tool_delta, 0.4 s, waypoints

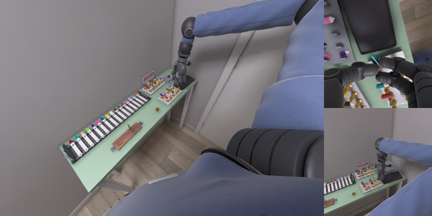R 109 513 678, -10 99 4, 44 8 -89, 0, tips 0 -10 158, 15 9 160, -15 6 159. Base. Camera 572, 0 77 64, 100 0 0

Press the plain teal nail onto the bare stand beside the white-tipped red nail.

R453544494489500434500t500500499i500499499m500500500 B500500500
